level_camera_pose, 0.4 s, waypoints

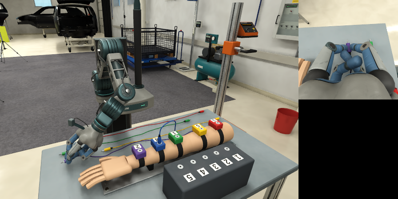R -300 520 558, -63 73 -28, 20 50 84, 0, tips 0 -15 157, 19 0 159, 0 -15 129, 24 0 98. Base. Camera 552, 0 42 91, 100 -1 0
R425630390437573472520550584000t500500500i500500500m500500500r500500500 B500500500

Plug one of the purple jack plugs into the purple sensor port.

R432616395456588480550542576000t500517491i483500492m500497498r500500502 B500500499
